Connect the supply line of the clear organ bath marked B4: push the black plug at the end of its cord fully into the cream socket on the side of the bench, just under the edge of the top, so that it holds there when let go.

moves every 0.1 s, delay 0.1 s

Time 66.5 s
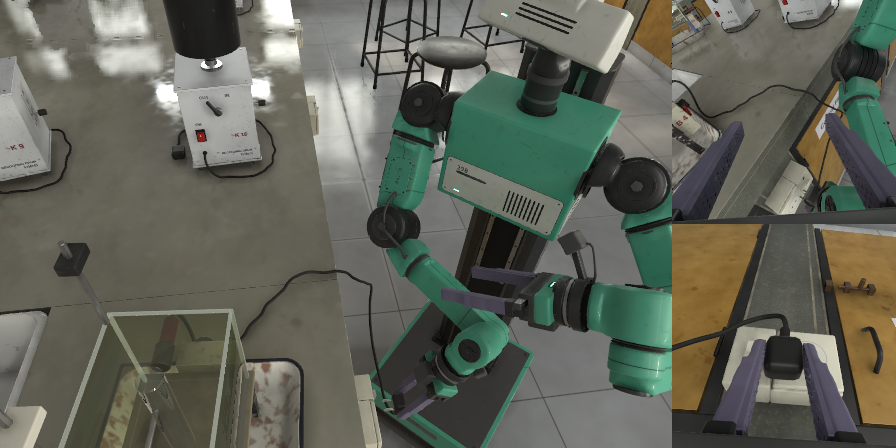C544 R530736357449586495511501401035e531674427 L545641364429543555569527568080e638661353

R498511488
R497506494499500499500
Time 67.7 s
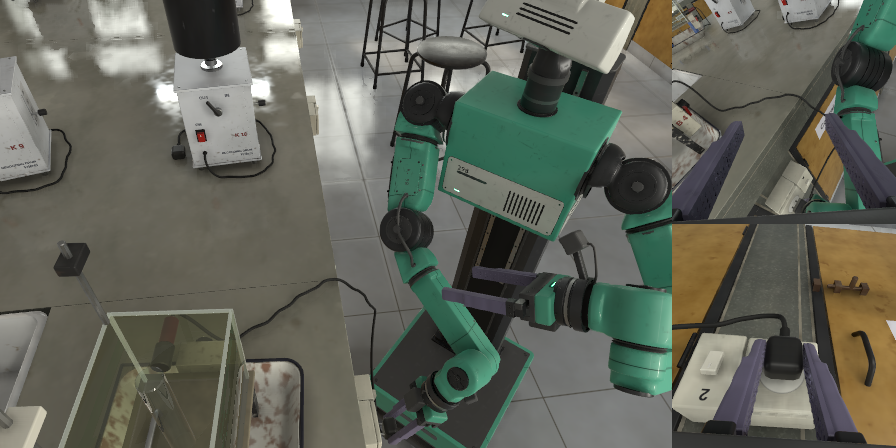C544 R525742350450586494511500401035e535670421 L545641364429543555569527568080e638661353

R494499501
R491499501499500502500
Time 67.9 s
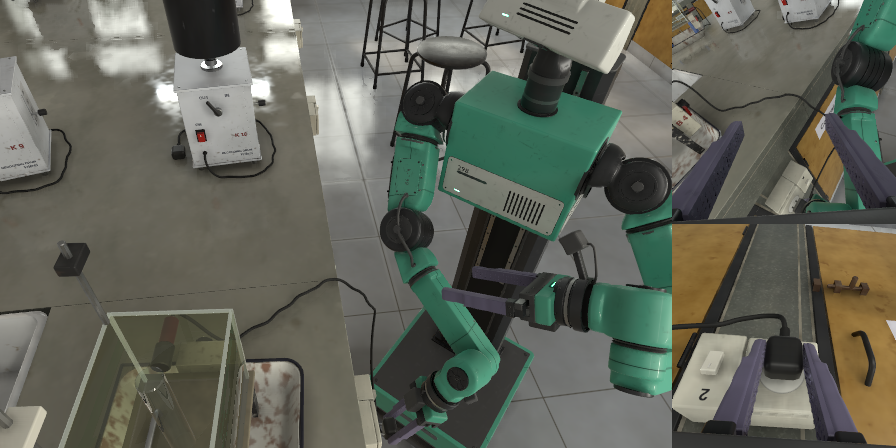C544 R525742350450586494511500401035e535670421 L545641364429543555569527568080e638661353

R488499500
R488499500500500502500
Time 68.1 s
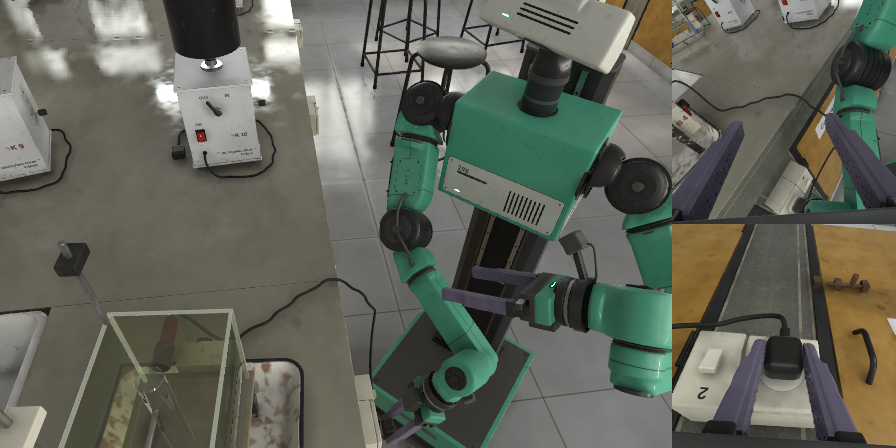C544 R524743349449586494511499401035e534670421 L545641364429543555569527568080e638661353

R488499500500500502500
R486499500
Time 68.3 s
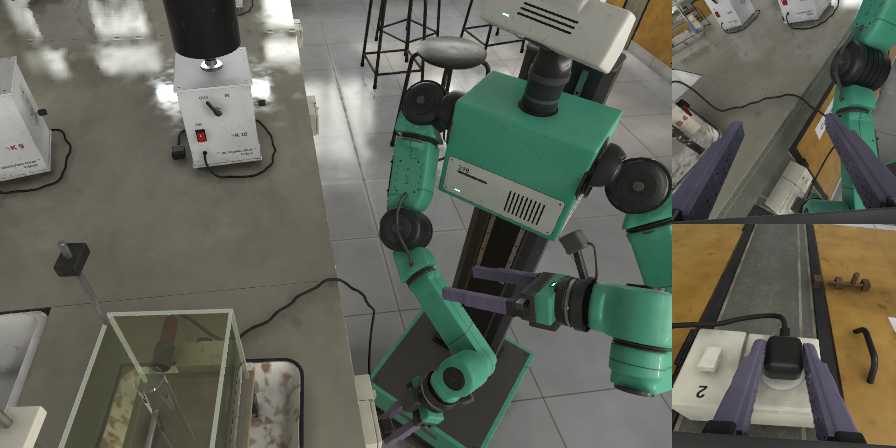C544 R523743349449586494511500401035e534670421 L545641364429543555569527568080e638661353

R486499500
R486499500
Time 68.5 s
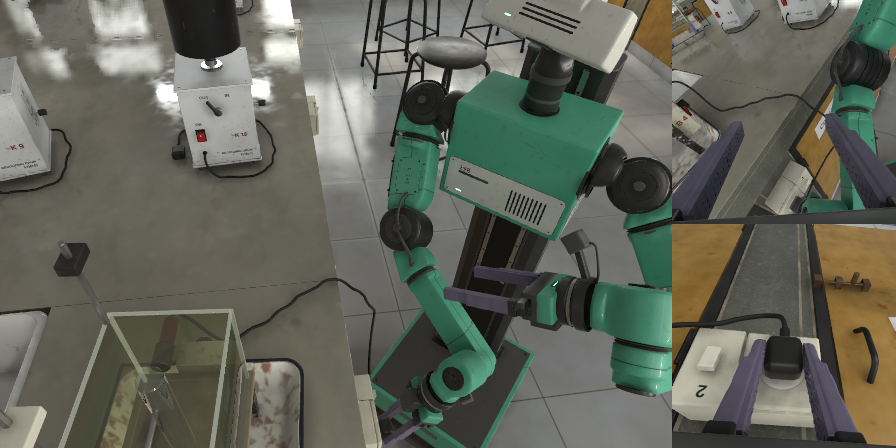C544 R523743349450586494511500401035e534670421 L546641364429543555569527568080e638661353

hold
hold
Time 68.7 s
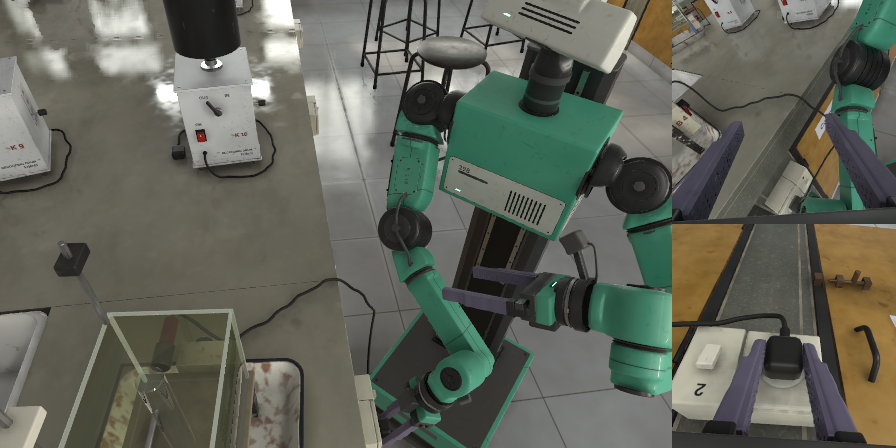C544 R522742349450586494511500401035e533670421 L545641364429543555569527567080e638661353

R494499501
R498499502
R499499502
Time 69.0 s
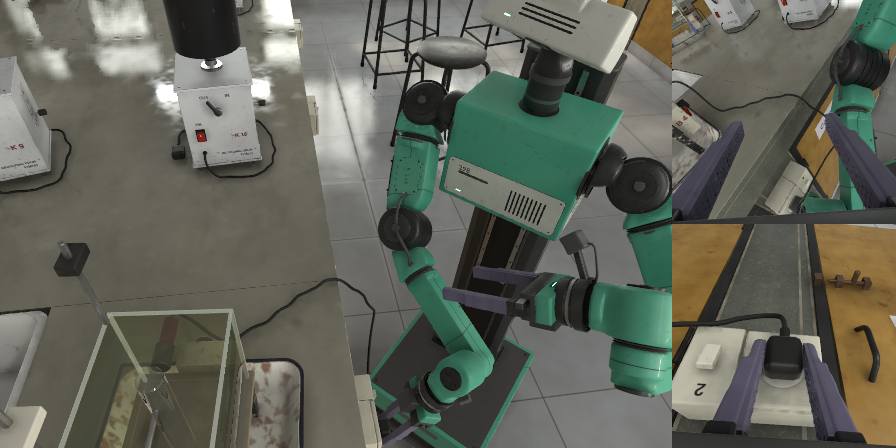C544 R522742349450586494511500401035e533670421 L545641364429543555569527567080e638661353

R500499502499500503523
hold
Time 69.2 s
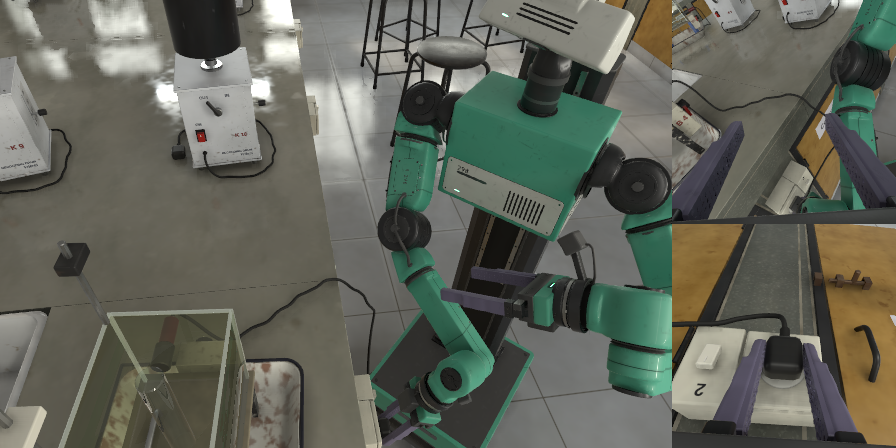C544 R522743349449586494511500401035e534670421 L544641364429543555569527567080e638661353

R499499502500500502500
L500499502
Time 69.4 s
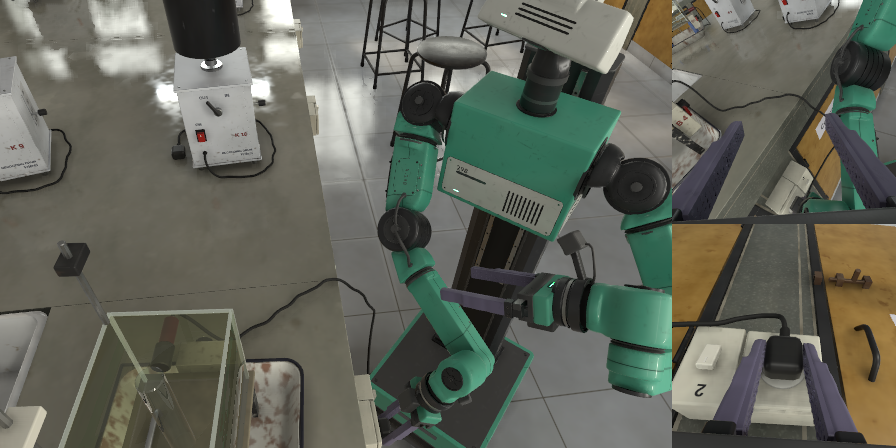C544 R522743349448585494511499401040e534670421 L545641364429543555569527568080e638661353

R501498501
R504494502
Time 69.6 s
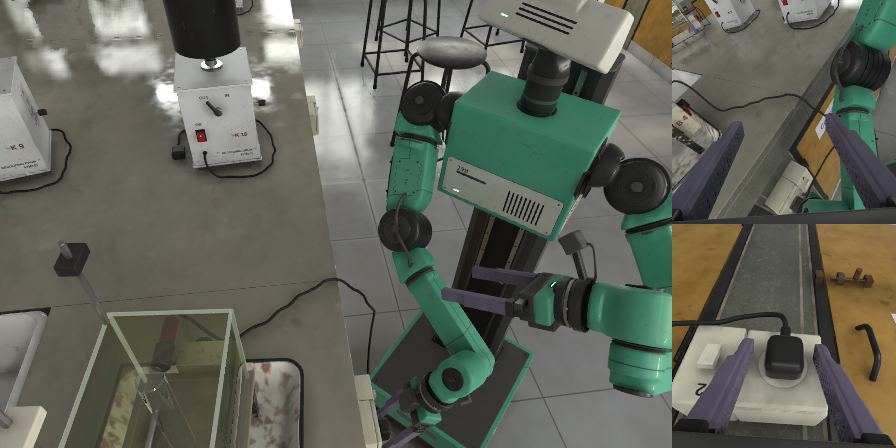C544 R522743349448585494511500401058e534670421 L545641364429543555569527568080e638661353

R508488503
R514478503
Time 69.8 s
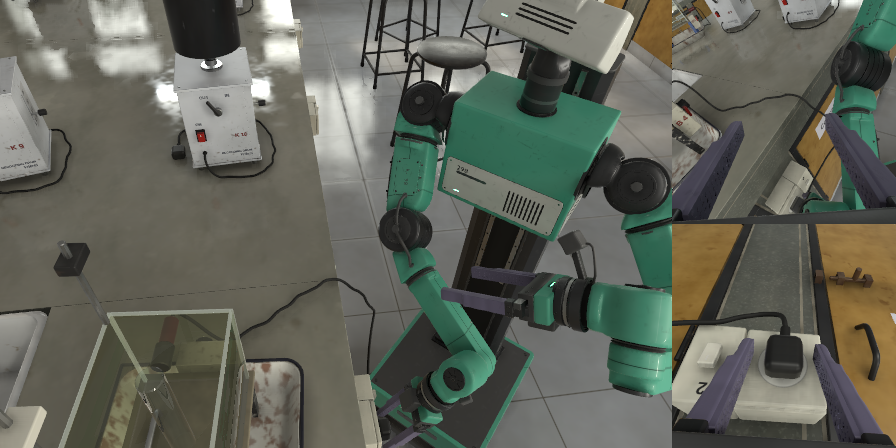C544 R523742349448585494511500401058e534670421 L545641364429543555569527568080e638661353

R518469503500500500522
R519463503e496496497
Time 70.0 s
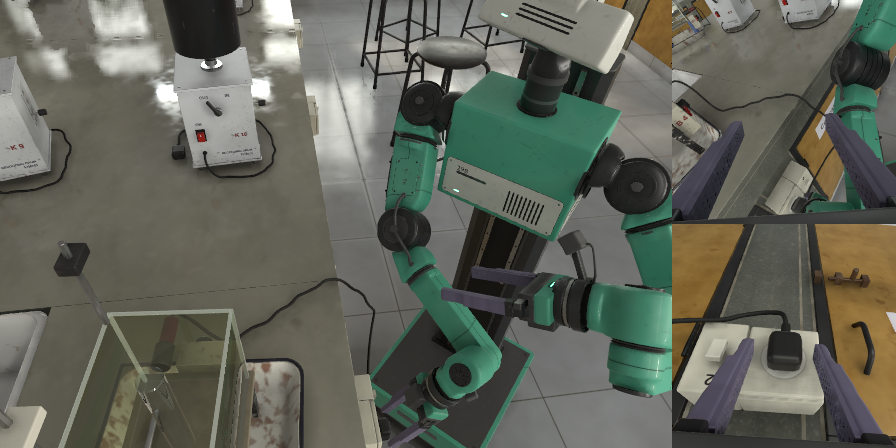C544 R525738350448585494511500401058e534671422 L545641364429543555569527568080e638661353

R518463504e497495496
R515469504e500496495 L500500501
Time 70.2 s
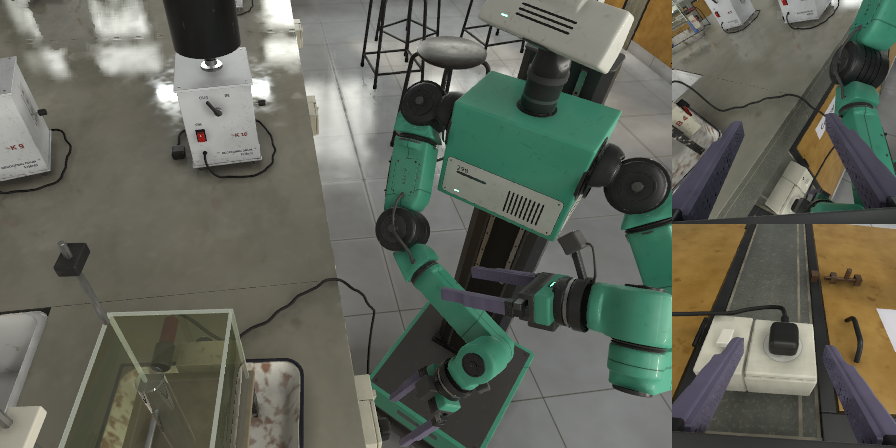C544 R530730350448585493512499401080e533670422 L545641364429543555569527568080e638661353

R512476503
R507486502
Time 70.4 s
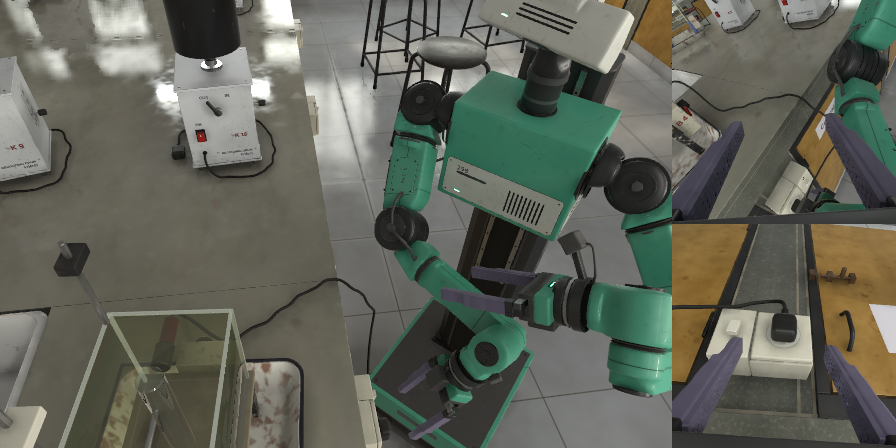C544 R533723351448585493511499401080e532669421 L545641364429543555569527567080e638661353

hold
L500499502
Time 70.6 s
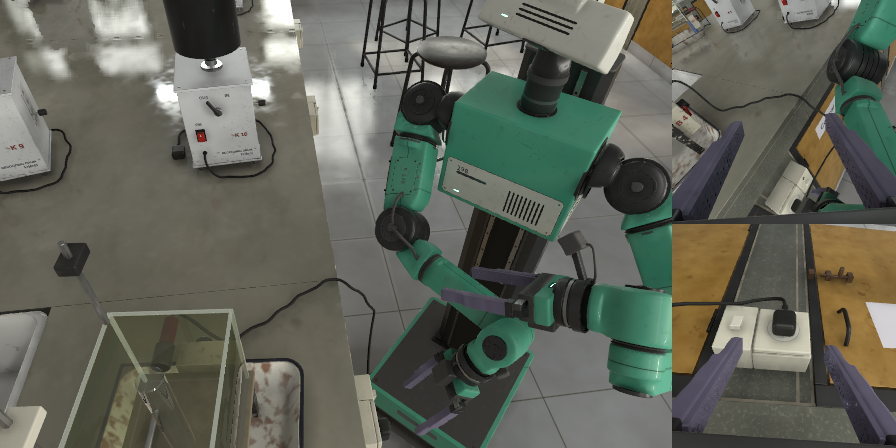C544 R535720351448585494511500401080e533669421 L545641364429543555569527568080e638661353

hold
hold
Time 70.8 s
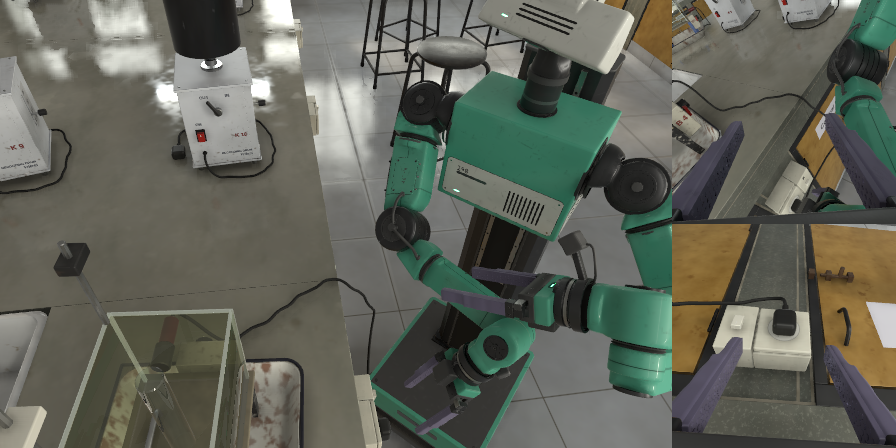C544 R535720351447585494511500401080e533669420 L545641364429543555569527568080e638661353

hold
hold
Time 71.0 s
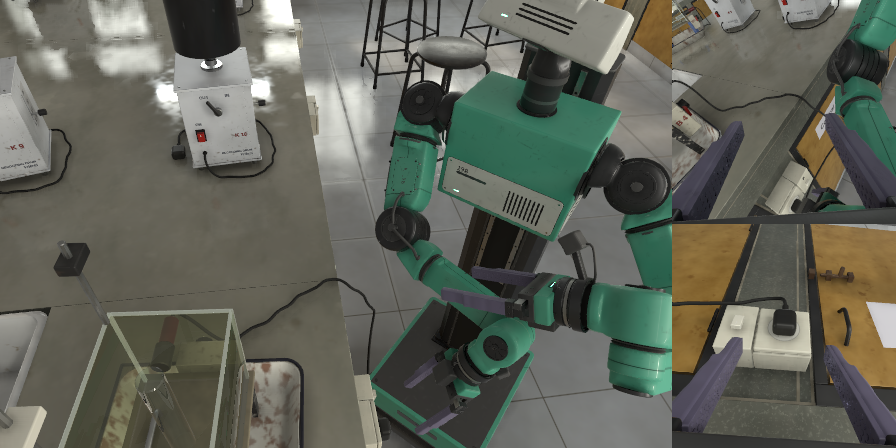C544 R535720351447585494511500401080e533669420 L545641364429543555569527568080e638661353

hold
hold
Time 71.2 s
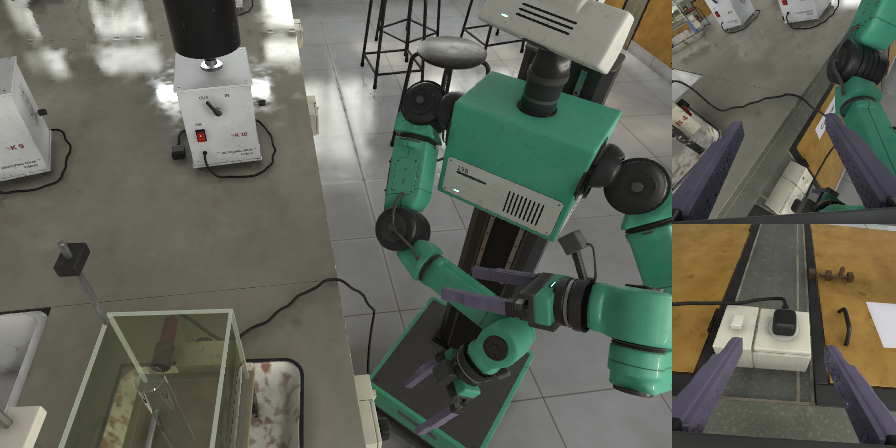C544 R535720351447585494511500401080e533669420 L545641364429543555569527568080e638661353

hold
hold
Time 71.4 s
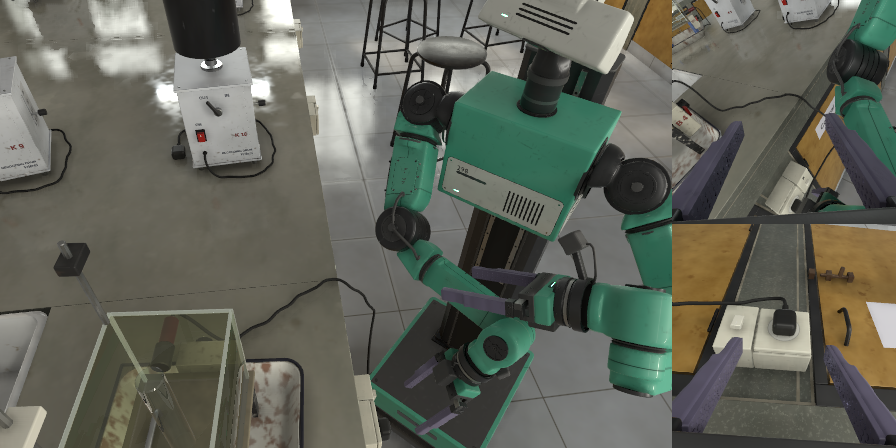C544 R535720351447585494511500401080e533669420 L545641364429543555569527568080e638661353

done
